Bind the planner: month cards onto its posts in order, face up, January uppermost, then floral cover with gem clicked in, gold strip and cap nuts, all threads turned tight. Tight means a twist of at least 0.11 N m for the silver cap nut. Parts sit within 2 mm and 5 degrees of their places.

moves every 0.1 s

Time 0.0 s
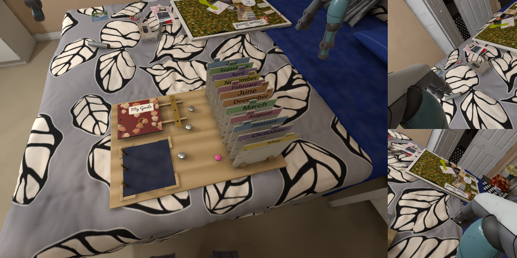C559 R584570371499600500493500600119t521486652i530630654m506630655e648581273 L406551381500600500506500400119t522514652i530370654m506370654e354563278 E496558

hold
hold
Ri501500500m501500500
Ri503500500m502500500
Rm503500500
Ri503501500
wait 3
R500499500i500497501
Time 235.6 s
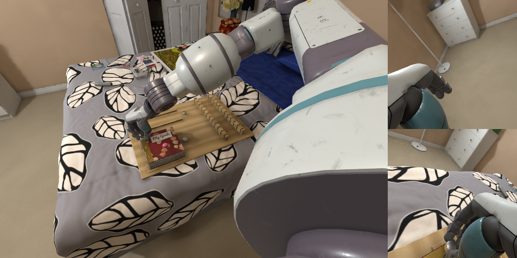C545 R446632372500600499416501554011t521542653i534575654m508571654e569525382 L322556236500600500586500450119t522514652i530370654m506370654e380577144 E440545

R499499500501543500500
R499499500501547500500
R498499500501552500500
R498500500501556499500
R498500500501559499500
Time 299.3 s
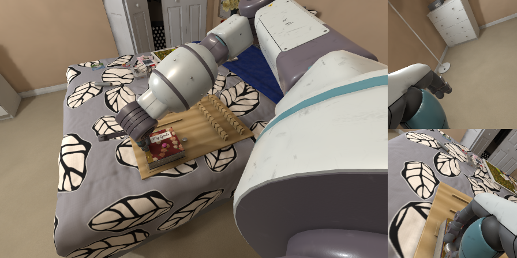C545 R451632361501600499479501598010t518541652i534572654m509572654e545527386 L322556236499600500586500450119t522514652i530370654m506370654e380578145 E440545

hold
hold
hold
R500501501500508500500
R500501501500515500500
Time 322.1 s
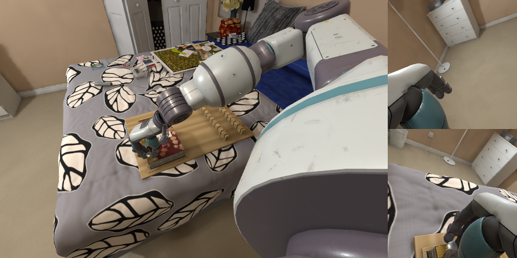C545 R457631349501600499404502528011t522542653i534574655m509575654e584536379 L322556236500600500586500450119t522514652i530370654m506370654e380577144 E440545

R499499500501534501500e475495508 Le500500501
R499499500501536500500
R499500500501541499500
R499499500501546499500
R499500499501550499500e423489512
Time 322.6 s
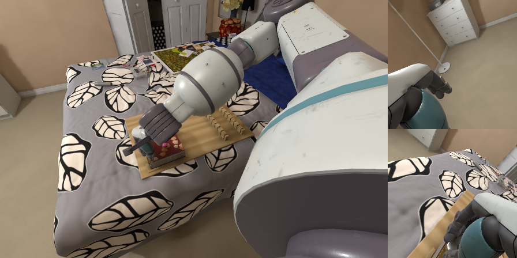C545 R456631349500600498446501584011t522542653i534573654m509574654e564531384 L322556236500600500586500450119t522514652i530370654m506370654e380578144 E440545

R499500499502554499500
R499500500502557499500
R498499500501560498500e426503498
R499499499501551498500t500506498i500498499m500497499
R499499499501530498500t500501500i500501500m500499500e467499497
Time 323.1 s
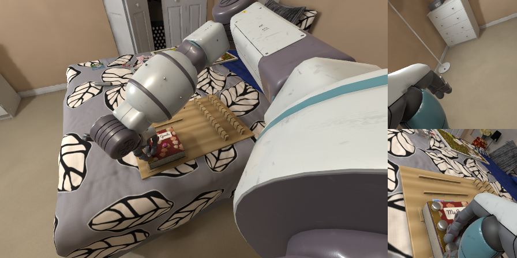C545 R456631349500600500536500593012t521541653i534573654m509574654e530531385 L322556236500600500586500450119t522514652i530370654m506370654e380578144 E440545

R500500500500511498500t501500500m500501500
Rt501499500i500501500
Ri500501500m500501499
R500500499500500500500t500499500i500502500
Rt500496500i500505500m500505500
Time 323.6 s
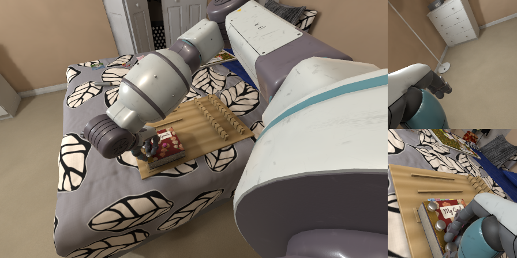C545 R456631349501600500540500592016t522539653i534576654m509577654e526530385 L322556236500600500586500450119t522514652i530370654m506370654e380578144 E440545

Ri500505500m500505500
hold
R501500500500497500500i500502500m500501500
R501500501499478500500
R502499502499455500500m500500501
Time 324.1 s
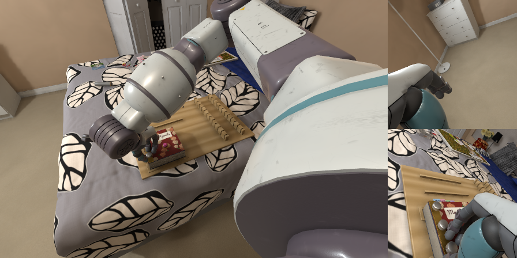C545 R456631349501600499529500596024t522536653i534580654m509581654e528529385 L322556236500600500586500450119t522514652i530370654m506370654e380578144 E440545

R503499502499443500500
R504499501499441501500
R502499500499444501500e583509495
R501499500499448501500
R501500501499452502500
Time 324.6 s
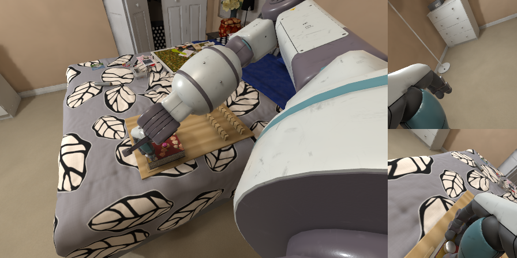C545 R456631350503600500431502572024t522536653i534580654m509580654e562529384 L322556236500600500586500450119t522514652i530370654m506370654e380578144 E440545

R500500501499457502500
R500500501499462502500
R500500501498464501500
R500501501498466501500
R500500502499469501500
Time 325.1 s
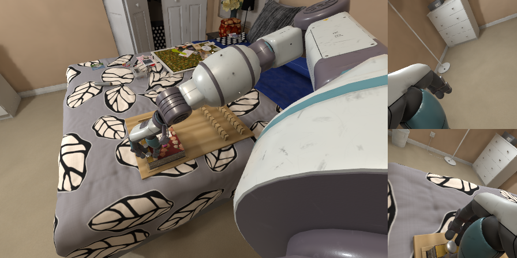C545 R457631350501600500401501516024t522536653i534580654m509581655e584535379 L322556236500600500586500450119t522514652i530370654m506370654e380578144 E440545

R500500501499472501500
R499500501499473500500
R499500501498473500500
R499500501498472500500
R499500501499473500500
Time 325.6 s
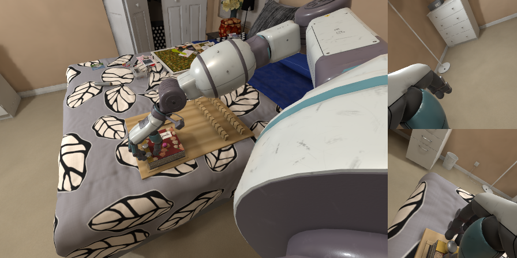C545 R457631350501600500405501467024t522536653i534580654m509581655e583532379 L322556236500600500586500450119t522514652i530370654m506370654e380578144 E440545

R499500501499473500500e483492506
R500500501499473500500
R500500500499471499500
R499500500499466499500
R498500500499462500500
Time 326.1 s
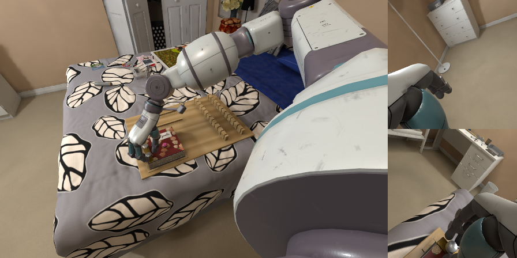C545 R456631350501600500435500424024t522536653i534580654m509581655e572528382 L322556236499600500586500450119t522514652i530370654m506370654e380578144 E440545

R498500500499459500500e458496509
R499500500499451499500
R499500500499442499500
R499501499499437499500
R498500499500437499500
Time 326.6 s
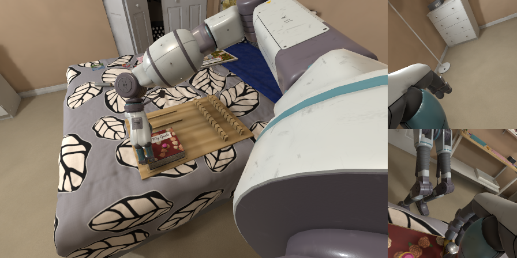C545 R456632350499600499524499403024t522536653i534580654m509581655e545525386 L322557236500600500586500450119t522514652i530370654m506370654e380578144 E440545

R499500499501437498500
R500500500501437498500
R499500500501437499500
R499499500501437499500t500502500i500498500m500498500
R500499500501436499500t500505500i500496500m500495500
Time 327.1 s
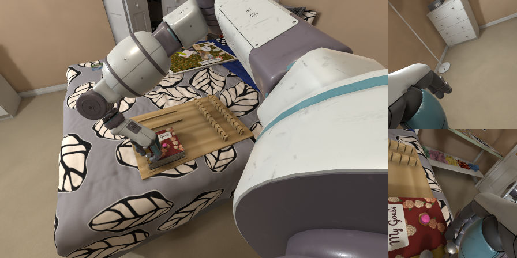C545 R456632349500600498595500468024t522536653i534580654m509581655e517520382 L322557236500600500586500450119t522514652i530370654m506370654e380578144 E440545

R500499500501442499500i500496500
R500499500502464499500t500504500i500495500m500495500
R500499500502486500500t499499500i500495500m500495500
Ri500495500m500495500
Ri499500500m500495500
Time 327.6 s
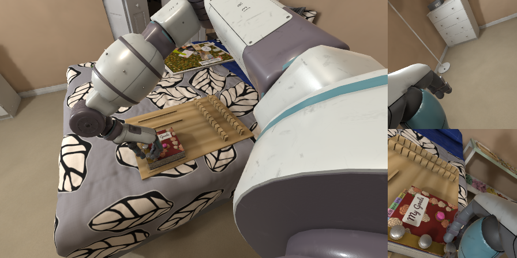C545 R456632349501600499598499522015t521537654i534574655m509572655e510516380 L322557236500600500586500450119t522514652i530370654m506370654e380578144 E440545

Rt500502500i499499500m500499500
Rt501508498i499497499m500498498
Rt501511497i500494498m500497497
R499501501m500496498
Ri499494498m500495498
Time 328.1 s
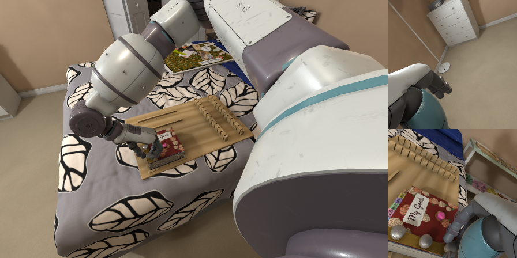C545 R456632349501600500598499521012t521540653i534573654m509572654e510516380 L322557236500600500586500450119t522514652i530370654m506370654e380578144 E440545

Ri499495499
Rt501510498
Rt501509498
R499500501500515500500t501511497i499495498m500494498
R499500501500539500500t501512497i498494498
R500501501500557500500m499493497
R500501501500562500500
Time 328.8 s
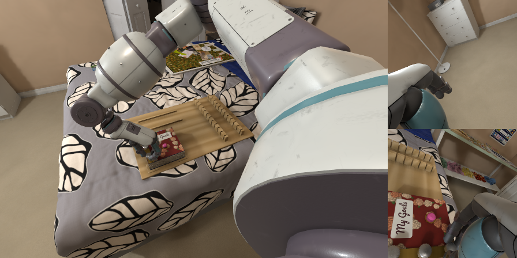C545 R455632350501600500597499477012t521541653i534573655m509573655e514518382 L322557236500600500586500450119t522514652i530370654m506370654e380578144 E440545

R500501501500563500500i499493498
R500501501500564500500
R501501502500564500500
R501501502500563501500
R501501501500563501500
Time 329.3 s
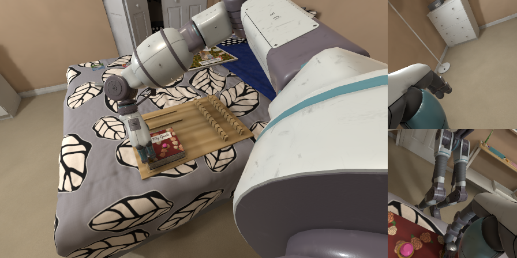C545 R455632350502600501523500403011t521541653i534573655m508572654e539523386 L322557236500600500586500450119t522514652i530370654m506370654e380578144 E440545

R501501501501564501500
R501501501500558501500
R501501501500549502500
R502501501500542501500
R501501501500538501500e541511491
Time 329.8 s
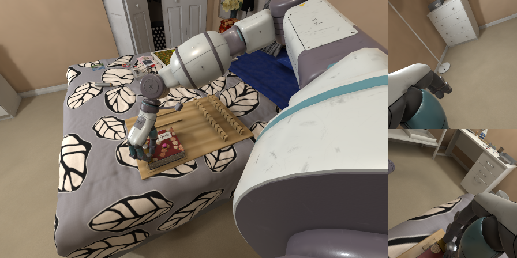C545 R455632350502600500440501420011t521541653i534573655m508572654e568527383 L322557236500600500586500450119t522514652i530370654m506370654e380578144 E440545

R501501500500533501500
R501501500501529501500
R501500500501527501500
R500501500501527501500
R500501500501527500500
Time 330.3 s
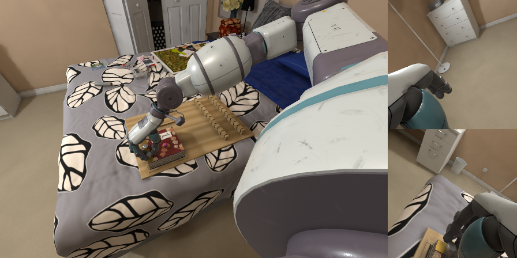C545 R456631350501600500406501467011t522541653i534573655m508572654e581530380 L322556236500600500586500450119t522514652i530370654m506370654e380578144 E440545

R500500500500527500500
R500500500501527501500
R501500500501527501500
R500500500501527500500
R500500500501530500500e490501504 Le501500500
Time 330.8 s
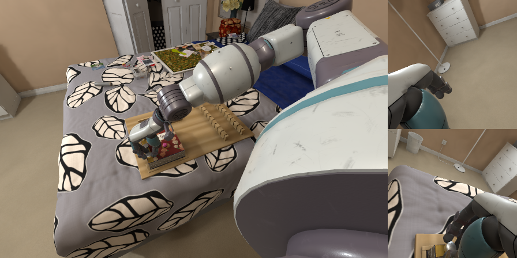C545 R456631350501600499401501514011t522541653i534573655m508572654e583533379 L322556236500600500586500450119t522514652i530370654m506370654e380578144 E440545

R499500500501533500500
R500500500501535501500
R499500500501537501500
R499500500501542500500
R499500499501546499500i498492497m500495498e432488513
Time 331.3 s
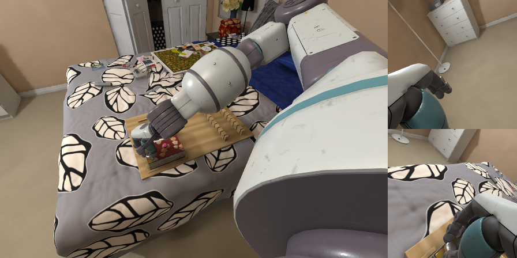C545 R456632350500600499429501570011t522540653i534573655m508571654e568530383 L322556236499600500586500450119t522514652i530370654m506370654e380578145 E440545

R499500499501551499500
R499500499501555499500
R499500500501558499500
R498500499501560498500i498494498m500496498
R498500499501547498500t501506498i499497499m500498499e449506496
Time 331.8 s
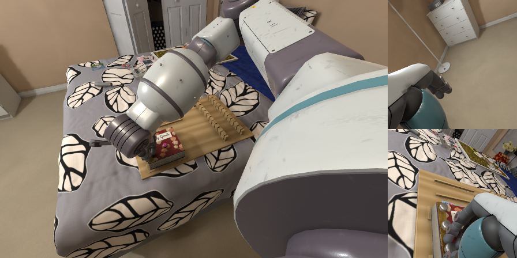C545 R456632350499600499507501600011t521540653i534572654m508571654e532528386 L322556236500600500586500450119t522514652i530370654m506370654e380578145 E440545

R499500499501525498500t501500500i500501500m500499500
R501500500500509498500t501499500m500500499
Ri500501500m500500499
Rt500499500i500501500m500501500
Rt500499500i500502500m500502500
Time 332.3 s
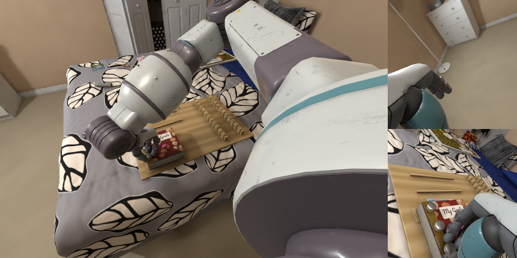C545 R456633350501600500540500592015t521538654i534574655m508573654e525530385 L322557236500600500586500450119t522514652i530370654m506370654e380579144 E440545

Rt500495500i500506500m500507501
R500500500i500508500m500508501
Rt500498500i500505500m500506500
Rt500501500
hold
R501500500
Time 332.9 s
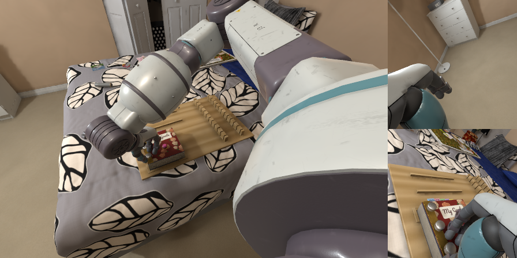C545 R456633350501600500540500592026t521535654i534581655m508581654e525530385 L322557236500600500586500450119t522514652i530370654m506370654e380579144 E440545

Rm501500500
hold
R500500500500494500500
R500500500500473500500
R500500500499452500500e545494504
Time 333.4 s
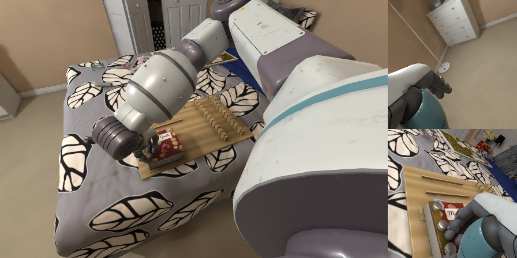C545 R456633350501600500526500596025t521535654i534581655m509581654e528529385 L322557236500600500586500450119t522514652i530370654m506370654e381579144 E440545

R501499500499442500500
R503499500499441501500
R502499500499445501500
R501500500499449501500e582514491
R500500501499453502500
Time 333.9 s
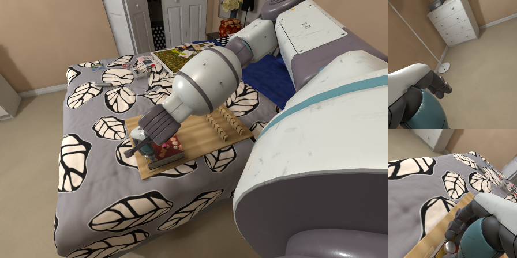C545 R456632350503600500429502570025t521535654i534581655m509580654e562529384 L322557236500600500586500450119t522514652i530370654m506370654e380578144 E440545

R501501501499458502500
R501500501498462501500
R500501501498464501500
R499500501498467501500
R500500501498470501500
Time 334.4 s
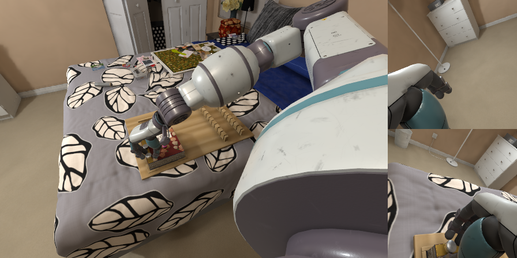C545 R456632350502600500401501514025t521535654i534581655m509581654e583534379 L322557236500600500586500450119t522514652i530370654m506370654e380578144 E440545

R500500501499473500500
R499500501499474500500
R499500501499473500500
R499500501498473500500
R500500501499474500500
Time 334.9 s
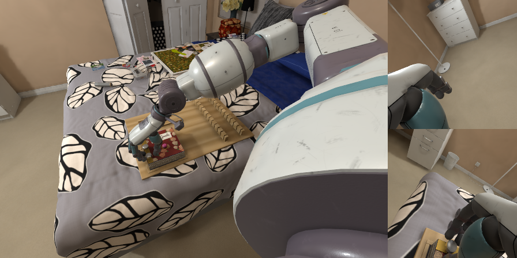C545 R456632350501600500406501467025t521535654i534581655m509581654e581531379 L322557236500600500586500450119t522514652i530370654m506370654e380578144 E440545

R499500500499474500500e483493505
R499500500499474500500
R499500501499473500500
R499500501499468499500
R499500499499464499500
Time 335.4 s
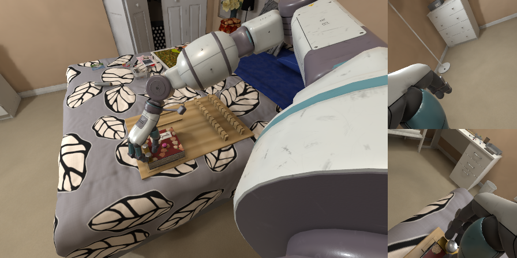C545 R456631350501600500434501425025t521535654i534581655m509581654e571527382 L322556236499600500586500450119t522514652i530370654m506370654e380578145 E440545

R499500499499461500500
R499501500499453499500
R499501500499444499500
R498500500499438499500
R498500500500437499500
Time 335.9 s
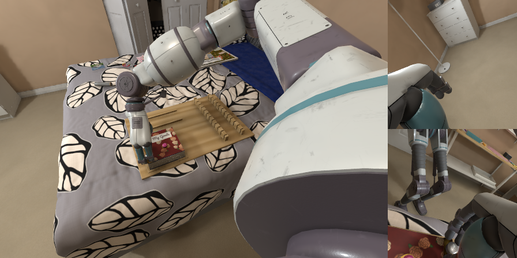C545 R456631350499600499509499400025t521535654i534581655m509581654e545523385 L322556236499600500586500450119t522514652i530370654m506370654e380578145 E440545

R499500499500437499500e432493496
R500500499500436499500
R500500500501436499500
R500500500502437499500t500503500i500498500m500499501
R499500500502437499500t500506500i500495500m500496501
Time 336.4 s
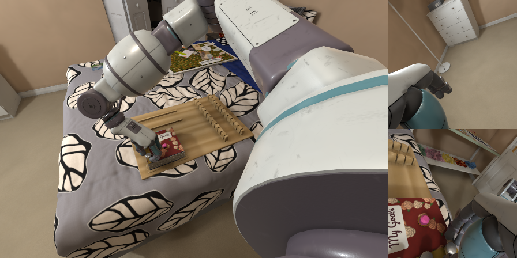C545 R456632349500600498593500464025t521535654i534581655m509581654e517519382 L322557236500600500586500450119t522514652i530370654m506370654e380578144 E440545

R500500500501439499500i500495500m500495500
R500499500501459499500t500506500i500494500m500494500
R500499500502482500500t500501500i500494500m500494500
Ri500499500m500494500
R500501501501500500500t500504499i499498499m500499499
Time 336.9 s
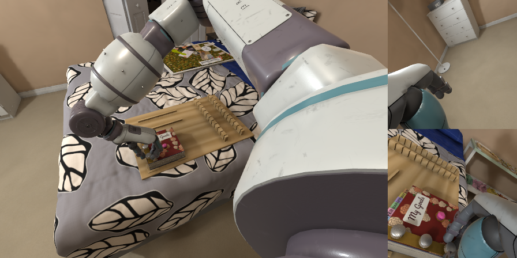C545 R456632349501600499598499522014t522538654i534574655m510573655e509514379 L322557236500600500586500450119t522514652i530370654m506370654e380578144 E440545

R500500501500503500500t500511497i499497498m499498498
R500500501501522500500t501514497i499495499m499497498e508509504
R500501501501545500500t501511497i499496499
R500501502501560500500t501511497i499495499m500495498
R501501502500563500500t501511497i499494498
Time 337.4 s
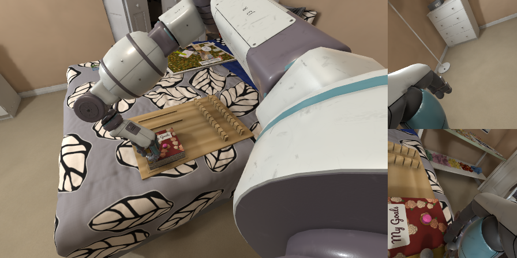C545 R455632350501600501592499460012t521541653i534574655m509574655e515519382 L322557236500600500586500450119t522514652i530370654m506370654e380578144 E440545

R501500501500563501500t502513496m500494497
R501500501500563501500t502514496i499493498m500493497
R501500502500564501500
R501501502500564501500
R501501501500563501500t502514496
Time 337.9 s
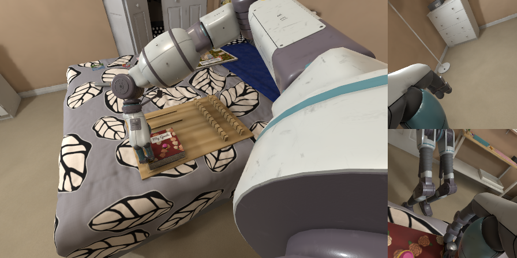C545 R455632350502600501516500401011t521542653i535573655m509574654e541524386 L322557236500600500586500450119t522514652i530370654m506370654e380578144 E440545

R501500501500562501500
R501500501500555501500
R501500501501547501500
R501501501501541501500
R501501501501536502500
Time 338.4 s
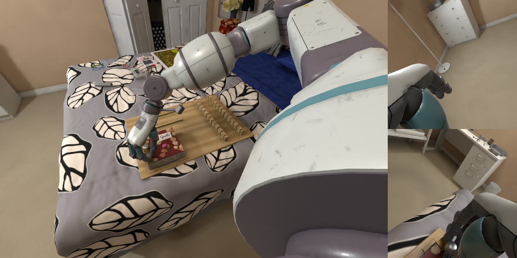C545 R456632350502600500427502432011t522542653i535574655m509574654e569527383 L322557236500600500586500450119t522514652i530370654m506370654e380578145 E440545

R501500500501531502500
R501500500501528501500
R500501500501526501500e522509495
R500501500501526501500
R500500501501527501500e517514495
